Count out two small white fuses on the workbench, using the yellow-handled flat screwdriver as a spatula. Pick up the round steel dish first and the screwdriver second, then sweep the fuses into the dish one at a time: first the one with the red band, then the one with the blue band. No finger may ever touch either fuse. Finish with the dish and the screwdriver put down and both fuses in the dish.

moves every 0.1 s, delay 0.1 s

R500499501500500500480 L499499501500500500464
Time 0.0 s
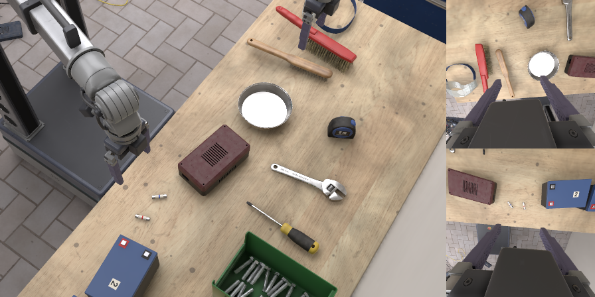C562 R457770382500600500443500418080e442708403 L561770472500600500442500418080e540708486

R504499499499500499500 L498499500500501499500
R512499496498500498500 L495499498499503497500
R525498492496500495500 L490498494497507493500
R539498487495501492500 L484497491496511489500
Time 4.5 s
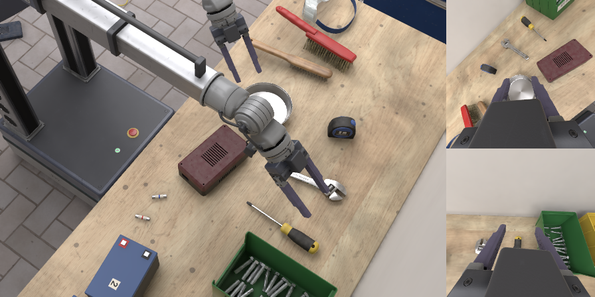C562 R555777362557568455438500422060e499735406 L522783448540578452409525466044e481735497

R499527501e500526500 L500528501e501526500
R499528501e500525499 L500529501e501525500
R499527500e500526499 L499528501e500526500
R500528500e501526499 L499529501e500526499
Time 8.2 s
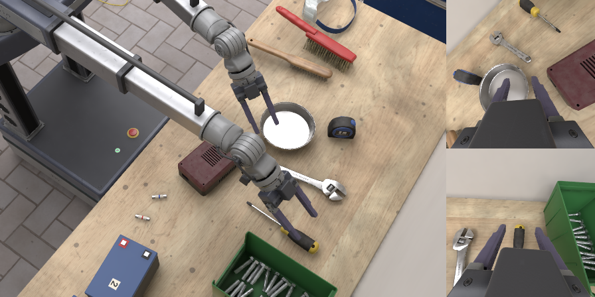C562 R555810362558567454438500422060e498767406 L536816432541577451410526466044e494767482

hold
R499500501 L499501500
R499507501e500509501 L499508500e501509500
R500516501e500518500 L499517500e501518500
R500525501e501524499 L500525501e502524499
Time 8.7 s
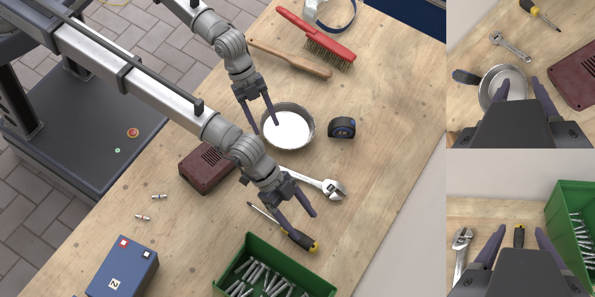C562 R555812362558567454438500422060e498770406 L536819432541577451410526466044e494770482

R500528501e502526499 L500528501e502526499
R499526501e500526500 L500526501e502526500
R499519500e499522500 L499520500e500522501
hold
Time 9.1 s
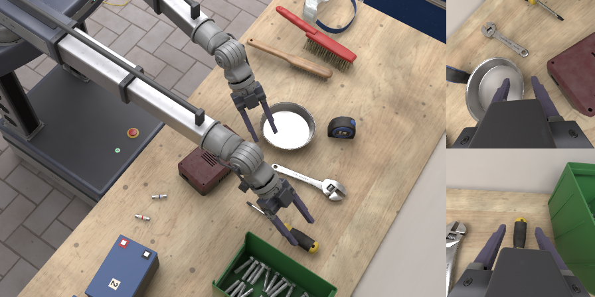C562 R555823363558567454438500422060e498780406 L537829432541577451410526466044e494780482

R500501500
L500498501
hold
hold
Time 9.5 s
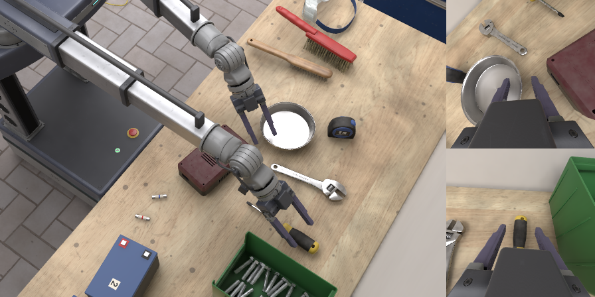C562 R555823362558567454438500422060e498781406 L537829432541577451410526466044e494781482

hold
L499499501500500500460
L499499501500500500460
L499499501500500500460
L499499500500500500460
hold
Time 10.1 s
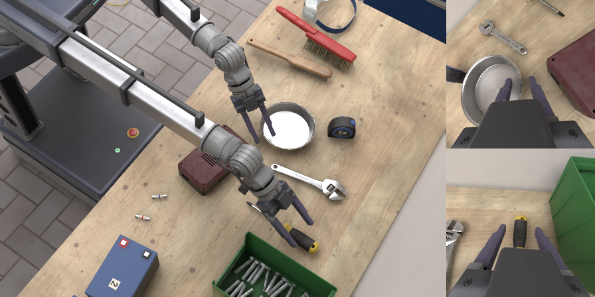C562 R555823362558567454438500422060e498781406 L536829432541577451410526466026e494781482

hold
hold
hold
hold
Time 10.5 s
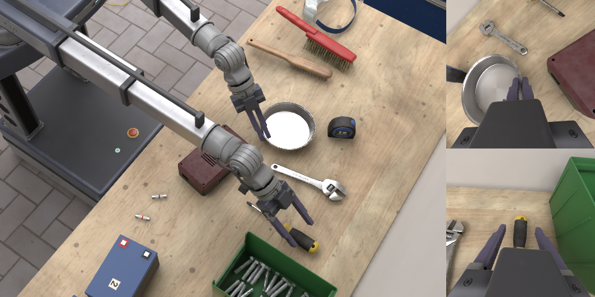C562 R555823362558567454438500422060e498781406 L537829432541577451410526466006e494781482

hold
L500496501498500499500
L500492500497500496500
L500484500494500491500
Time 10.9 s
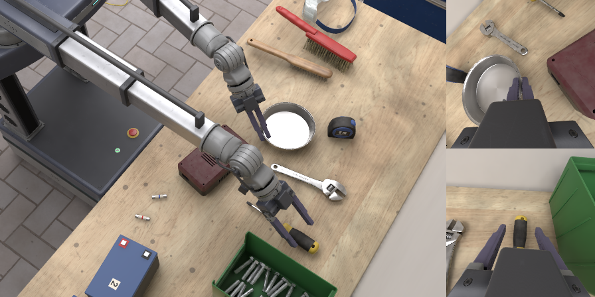C562 R555823362558567454438500422060e498781406 L537828432543575450410528465006e493781483

L501476499492500487500
R499498501 L502470500490500483500
L503467500491500483500
L502472500492500486500
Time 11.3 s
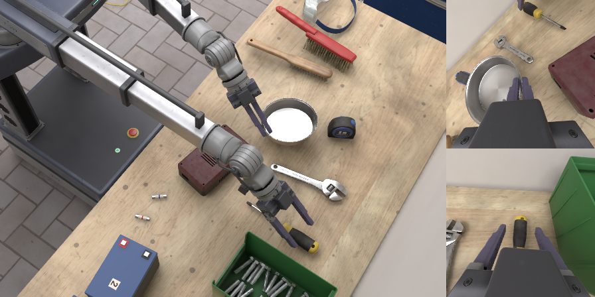C562 R555823362558567454438500422060e498781406 L537819432555561443417540462006e487781487

L501480500495500491500
L500489500497500495500
hold
hold
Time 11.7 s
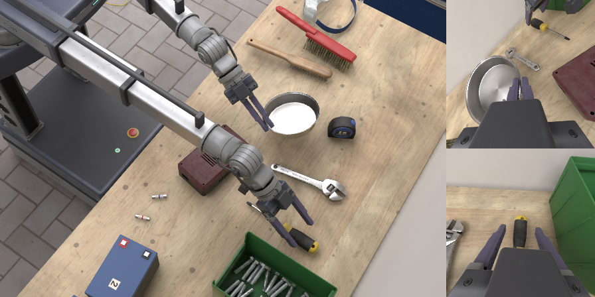C562 R555823362558567454438500422060e498781406 L538815432560553440420544460006e484781488

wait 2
R499503501e500506500 L500503501e500506500
R499511501e500514500 L500511501e500514500
R499520501e500521500 L500519501e500521500
R500522500e500524500 L499522501e499524500
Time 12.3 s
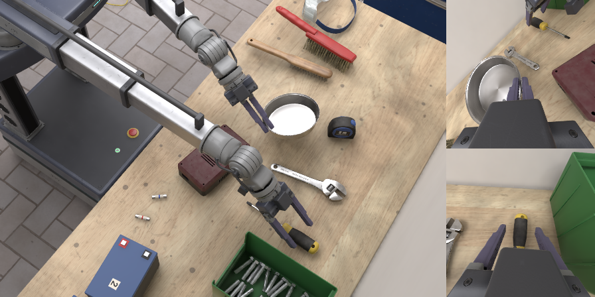C562 R555827363558567454438500422060e498785406 L538819432560553440420544460006e484785488

R500518500e500520500 L499517501e499520500
Re500511500 L499508501e499511500
R499501501
hold
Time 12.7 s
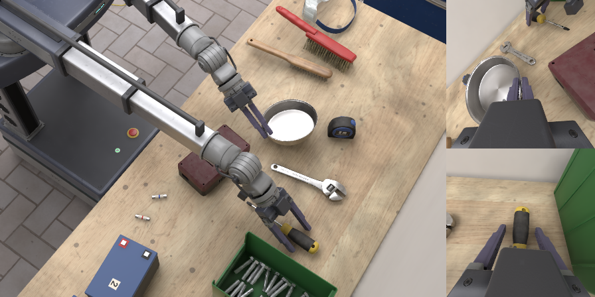C562 R555832362558567454438500422060e498790406 L538824432560553440420544460006e484790488

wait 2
R499498501500500500460
R499498501500500500460
R500498501500500500460
R500498501500500500460
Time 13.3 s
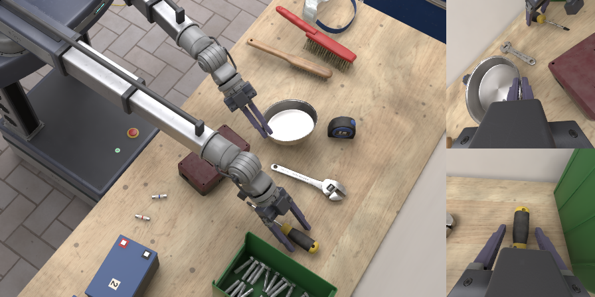C562 R555832362558567454438500422053e498790406 L538824432560553440420544460006e484790488

R500498501500500500460
R499498501500500500461
hold
hold
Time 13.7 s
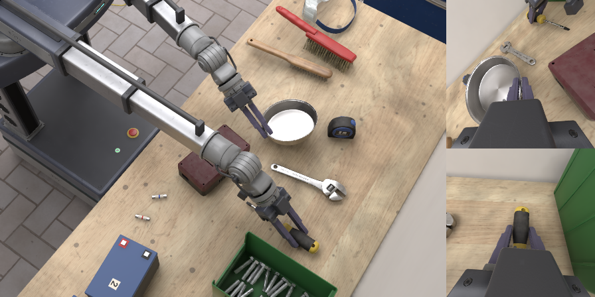C562 R555832363558567454438500422033e498790406 L538824432560553440420544460006e484790488

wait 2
R499497500 L500496501
R499492500e500494500 L500492501e499494500
R499485500e500487500 L499485501e499487500
R499477501e500480501 L499477501e499480501
R499470501e499476502 L499470501e498476501
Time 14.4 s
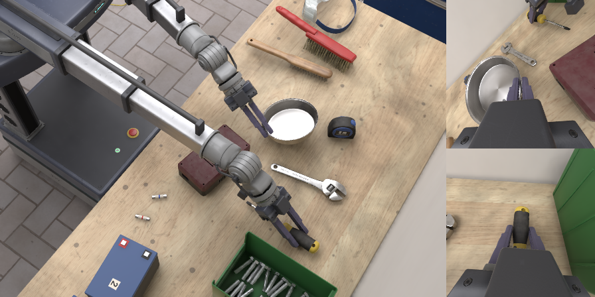C562 R555829362558567454438500422033e498786406 L538821432560553440420544460006e484786488

R500464501e497474503 L499464501500500498500e497474502
R500465501e497474503 L499464501e497474502
R499468501e499474501 L499468501e499474501
R499469501e499474501 L500469501e500474501
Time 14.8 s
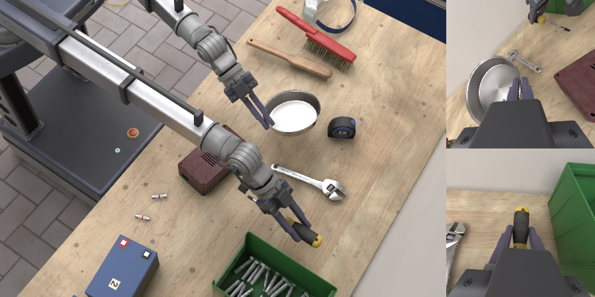C562 R555818362559565453438500422033e498776407 L538809432561551439421546459006e484776489

R499469501e499475501 L500469501e500475501
R499470501e500475500 L499470501e500475501
R499469501e500475501 L499470501e499475501
R499469501e500474500 L499470501e500474501
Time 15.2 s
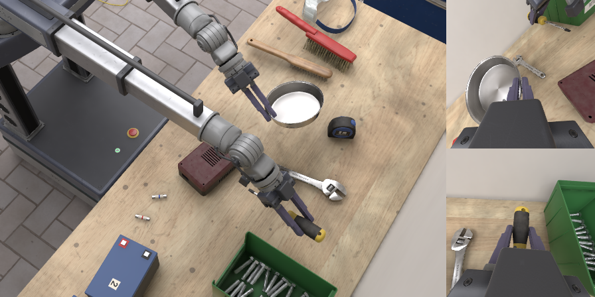C562 R555809362559565453438500422033e498766407 L538800432561551439421546459006e484766489

R500469501e500474500 L499470501e500474501
R500471501e501474500 L499471501e500474500
R499475501e503474498 L499475501e501474499
R499483501e502482498 L499483501e502482499
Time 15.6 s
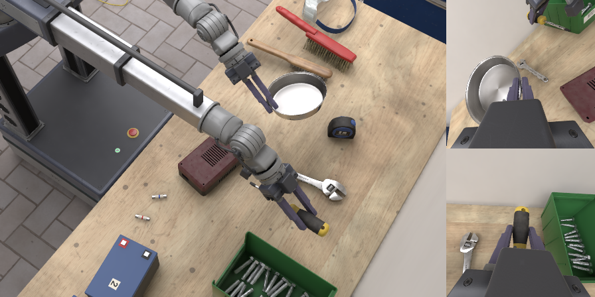C562 R555799362559566453438500422033e498756406 L538790432561552440421545459006e484756489

hold
L500497501500500499500
hold
hold
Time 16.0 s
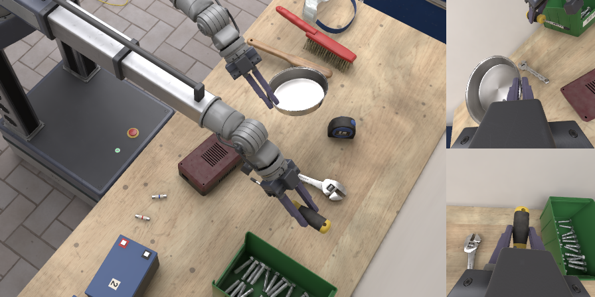C562 R555796362558567454438500422033e498754406 L538787431560553440420545460006e484754488

hold
R492497496500504500500 L493499499500501500500
R484497491501509499500 L485501495500503501500
R472497484501515498500 L474502488501507502500
R462497479502519498500 L464504483502510502500
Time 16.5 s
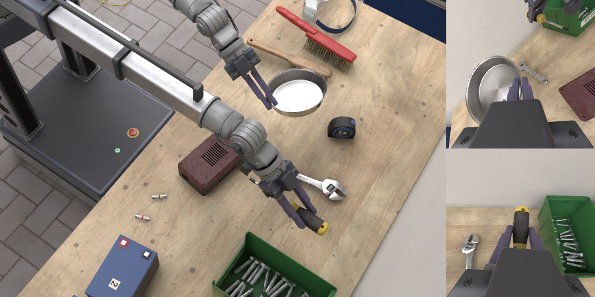C562 R552796360556567450433501426033e496754406 L535788430558554439419544462006e482754488

R450497474502525497500 L453505478503514503500
R440496472502529496500 L446506476503516503500
R433496473501532496500 L440506476503519503500
R431496476501532496500 L438506478504521502500
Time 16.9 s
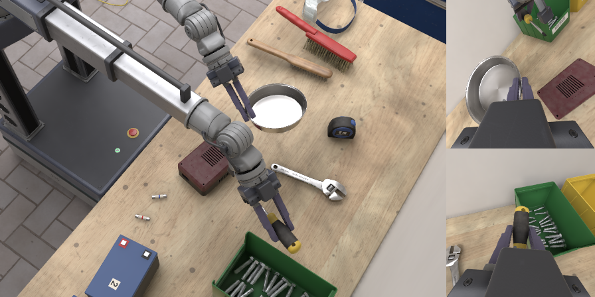C562 R533795350540566436413506452033e487754405 L518791421543558432411541479006e475754484

R430496480500532495500 L437506481504522502500
R427495484500533495500 L436505484504523502500
R426495489499533495500 L435505488504524502500
R426495494499533496500 L434504492504525501500
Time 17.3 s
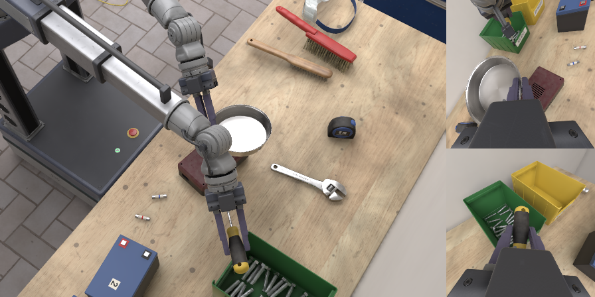C562 R507795341515565425401512491033e477754405 L494794413520563425408538507006e468754481

R425495498498533496500 L434504496504526501500
R425496503498532496500 L433504500504527501500
R425496508497532496500 L433505505504528500500
R426496512497532496500 L434504510503529500500
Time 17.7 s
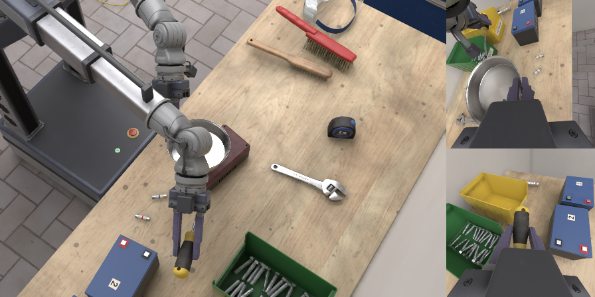C562 R479793340487563424407518532033e467753405 L469796411493567427415535540006e461753479

R427495517496533497500 L435504516503530500500
R429495522496533497500 L438504520503530499500
R431495527495532498500 L441504525503530499500
R434496530496531498500 L445504528503530499500
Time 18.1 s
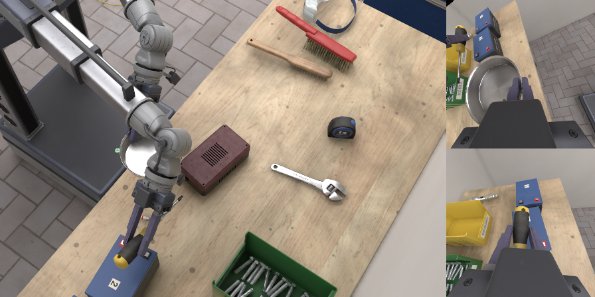C562 R451792346459561433429525566033e458754406 L445798415467571438437532570006e455754477

R443496530496528499500 L449504532503530498500
R453496528497525499500 L455503533503530498500
R466496523497519499500 L464502531502526498500
R476497518498514500500 L474501527502521498500
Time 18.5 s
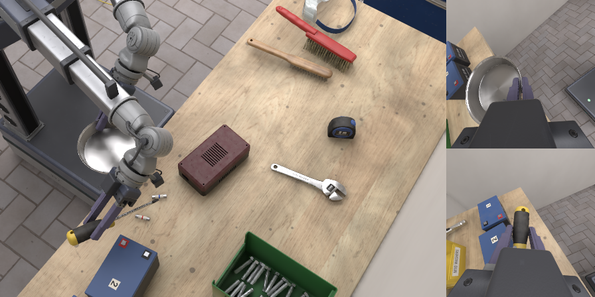C562 R430791356439559448456530585033e451754407 L426800426447574458469530590006e449754476

R487498511 L482500522501516498500
L486500518501513499500
L492499511
L497499505500503500500
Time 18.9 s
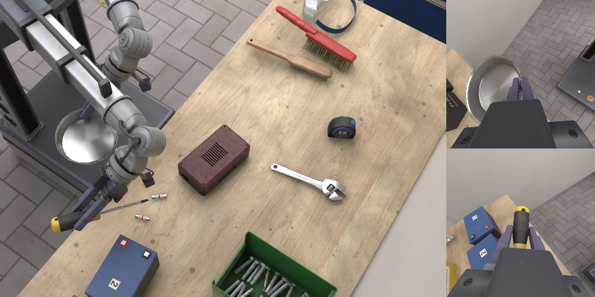C562 R425791359435559453464531588033e449754407 L419801434441575471489528595006e447754476

hold
L501498501
L501498501499500500500
R500500501 L501499501
R500505501e500506500 L500504501e501506501
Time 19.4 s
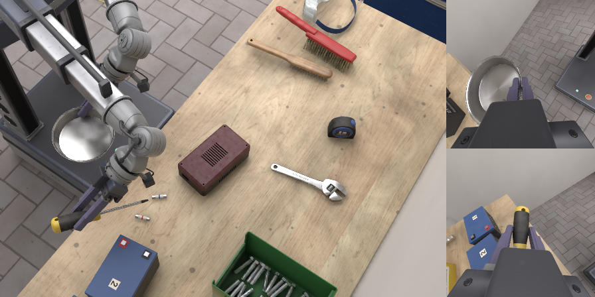C562 R425791359435559453464531588033e450754407 L418801434440575472490528596006e447754476

R500511501e500513500 L500511501e501513501
R500519501e500520499 L500518501e500520501
R500525501e499523499 L500524501e499523500
R500531501e498526498 L500530501e498526500
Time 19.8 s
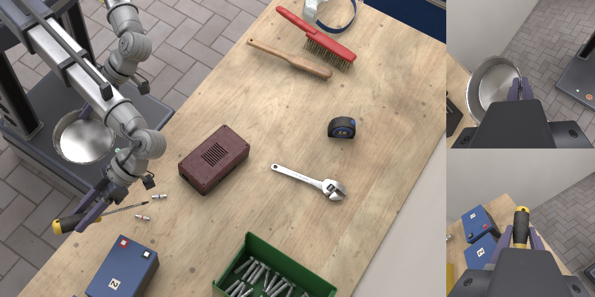C562 R425796359435559453464531588033e449760407 L418806434440575472490528596006e447760476

R500531501e498526498 L500530501e498526500
R500528501e499525499 L501528501498500501500e499525500
R501527501e500526499 L501527501e500526501
R501526501e500526500 L501526501e501526500
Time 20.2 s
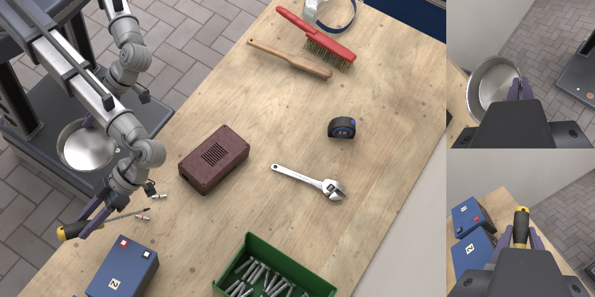C562 R425807359435560453464530588033e449770407 L418817434441576472491528596006e447770476

R500527501e500525499 L500527500e500525499
R500528501e499526499 L500528500e500526499
R500528501e499525499 L500528501e500525499
R500528501e500526499 L500528501e500526500
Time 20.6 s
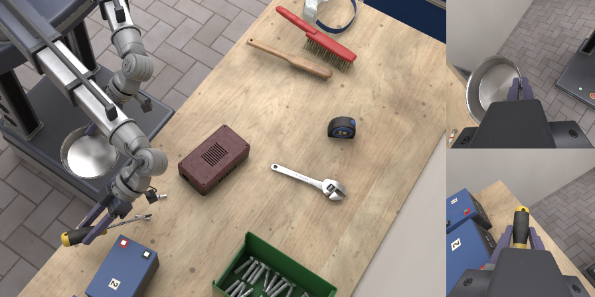C562 R425817359435560453464530588033e449780407 L418827434441576472491528596006e447780475

R500527501e500526500 L500527501e500526500
R500526501e500525500 L500526501e501525500
R500524501e501526500 L500524501e502526501
R500518501e502523501 L501518501e503523501
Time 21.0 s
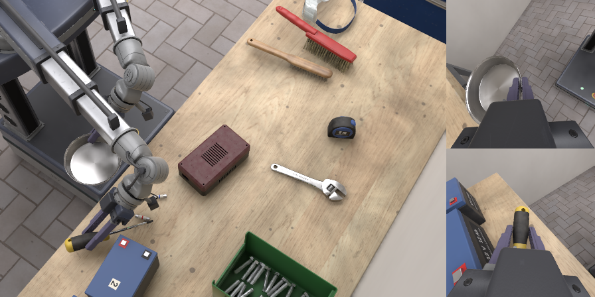C562 R425827359435560453464530588033e449790407 L418837434441576472491528596006e447790476

R500511501e502515501 L501511501e502515501
hold
hold
hold
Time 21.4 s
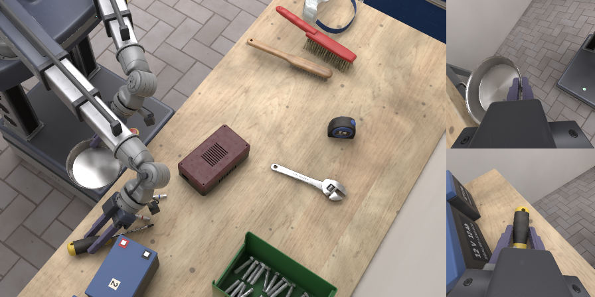C562 R425831359434559453464531588033e449794407 L418841434440575472490528595006e447794476

hold
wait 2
R500500501 L500500501
R500501501
hold
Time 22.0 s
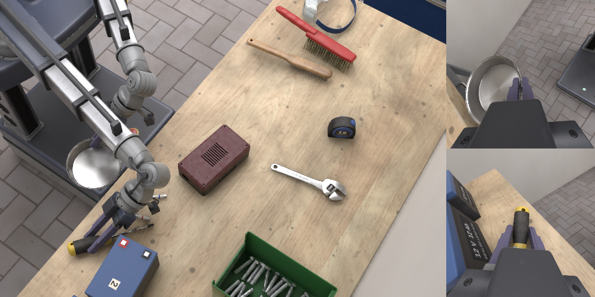C562 R425831359434559453464531588033e449794407 L418841435440575472490528595006e447794476

L500499500
hold
hold
hold
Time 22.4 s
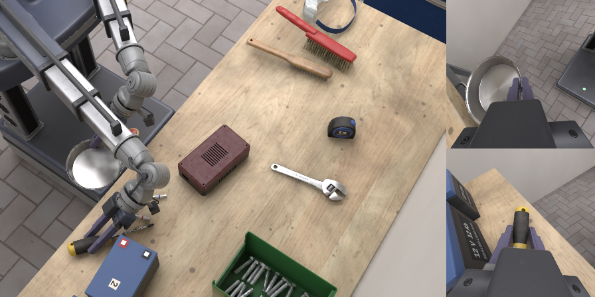C562 R425831359435559453464531588033e449794407 L418841434440575472490528595006e447794476

R499498505499501500500 L502497499498500501500
R498498510 L503496496498500502500
R497497513499501501500 L504495494497500502500
R497497514499500501500 L503495493498500502500
R497497512499495501500 L502496496498499502500
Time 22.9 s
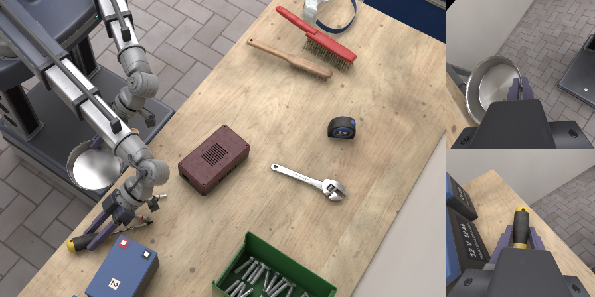C562 R424831362434558453465531588033e449794411 L419840433439574470490530595006e449794475

R498498511499491501500
R498499510500487500500
R498499509500487500500
R496499510500487500500
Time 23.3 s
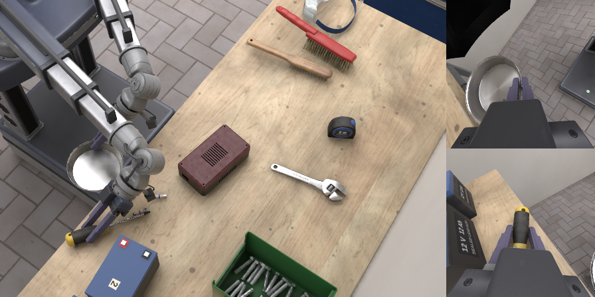C562 R423831366439558445454532583033e443795420 L419840432438572470489530595006e449795474

R495498510500487500500
R494499511500488500500
R493499512500489500500
R492499514500491500500
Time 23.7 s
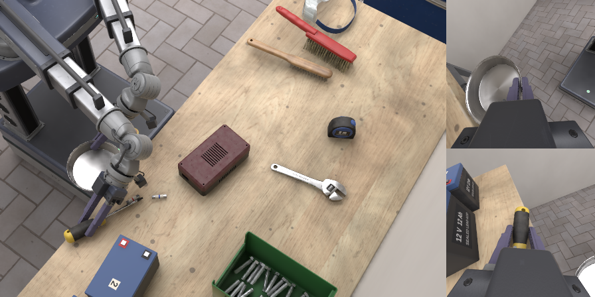C562 R421831370449557436442531575033e435795429 L419840432438572470489530595006e449795474

R490499515500493500500
R490499515500495500500
R489499515500496500500
R489499514
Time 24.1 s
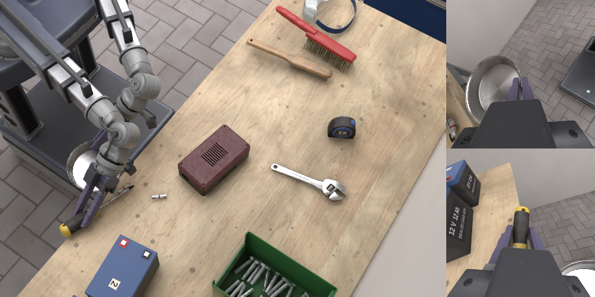C562 R417831375455557432435531569033e428795436 L419840432438572470489530595006e449795474

R489499514
R491499512
R493499510
R494499508
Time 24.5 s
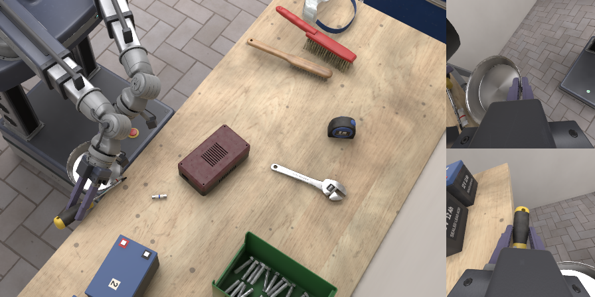C562 R413831379456557431434531568033e424795441 L419840432438572470489530595006e449795474

R494498507
R496496505499500501500
R498493501498500503500 L502499500
R498488491496501505500 L504499502
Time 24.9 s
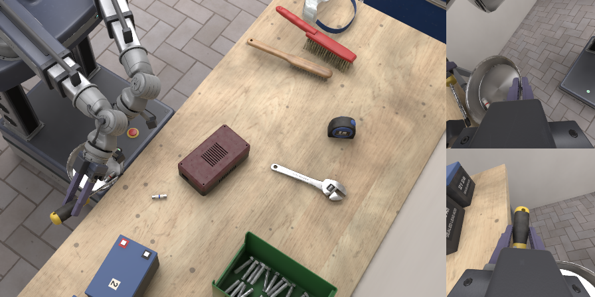C562 R411830381456556430434531568033e422795443 L419840432438572470489530595006e449795474

R497486480495503506500 L507499506
R498488468496506504500 L511498512
R501492460498509503500 L515498518
R510496460499510501500 L517499521
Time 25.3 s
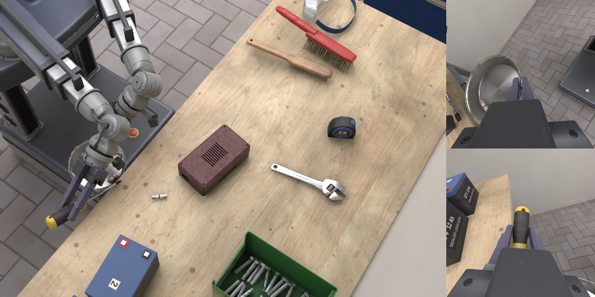C562 R410826373449550430435531570033e427795433 L421840435438572470490530595006e452795478

R519498465500511500500 L517499521
R530499478500511500500 L514499517
R538499491500510500500 L510499512
R543501506500509499500 L506499507
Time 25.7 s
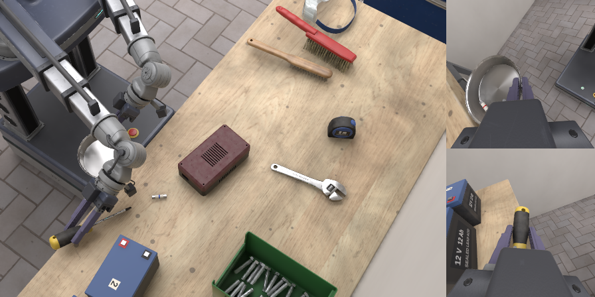C562 R418826361439550438446531578033e442795418 L426840442438572470489530595006e455795484

R542504517501507497500
R536507523502505495500
R529509522503503494500
R520509518503502494500
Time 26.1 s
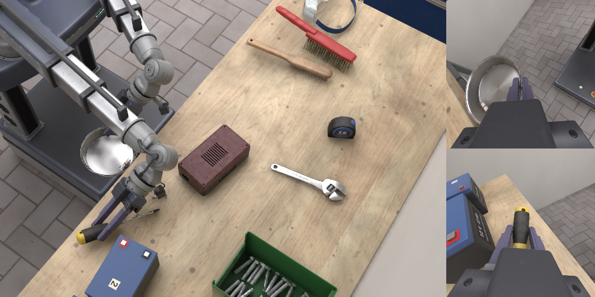C562 R433828367436553444454531583033e456795420 L427840443438572470489530595006e455795485

R512508512502501495500
hold
hold
hold
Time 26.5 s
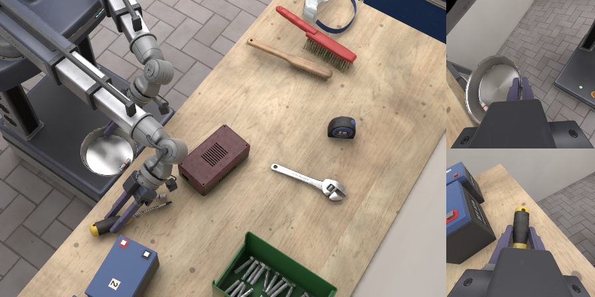C562 R437831371438557446456532584033e457795421 L427840443438572470489530595006e455795485

R500499501
hold
R501499501
R501499501
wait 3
R498499505501500500500 L502499499499499499500
R496500509501499500500 L503499498
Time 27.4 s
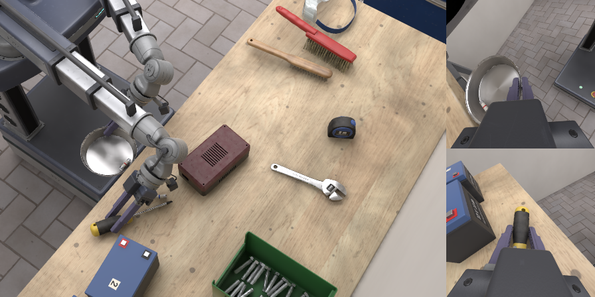C562 R437831372438557446456532584033e457795422 L427840443438572470489530595006e455795485

R495500511501498500500
R495500510501496500500 L503499498
R497500508501492500500
R498499507500489500500
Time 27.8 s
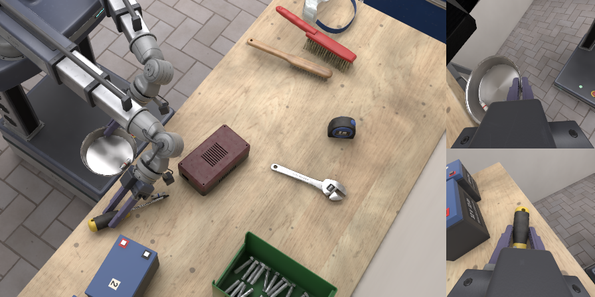C562 R435831375441558444452530582033e454795427 L427840443438573470490530595006e455795484

R498499507500486500500
R497499507500486500500
R496499507500486500500
R496499508500487499500
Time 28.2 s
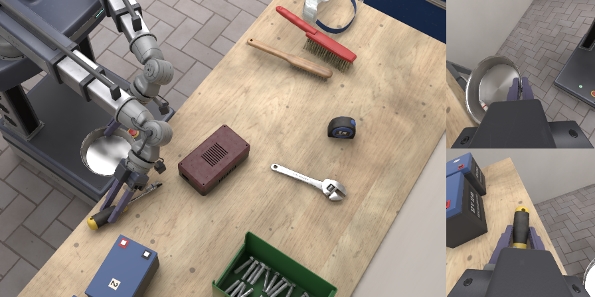C562 R434831378451558434438530573033e446795435 L427840443438573470490530595006e455795484

R494499510500489499500
R492499512500491500500
R490499513500493500500
R488499513500494500500
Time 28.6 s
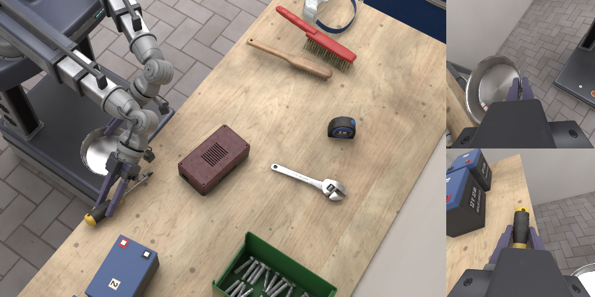C562 R431831382460558429430531564032e437795443 L427840443438573470490530595006e455795484

R487499513
R487499513500498500500
R488500513
R489500512
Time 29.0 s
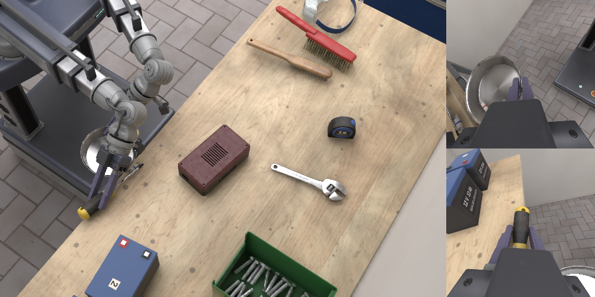C562 R426831386463558427427531561032e430795448 L427840443438573470490530595006e455795484

R490500510
R492499508
R493499507
R494499506
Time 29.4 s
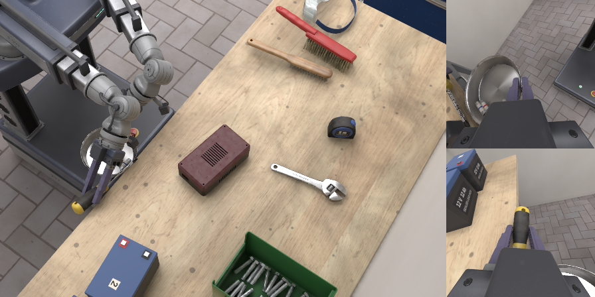C562 R423831390463558427427531561032e427795451 L427840443438573470490530595006e455795484

hold
R499500502
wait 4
R501499500
hold
hold
L501499499
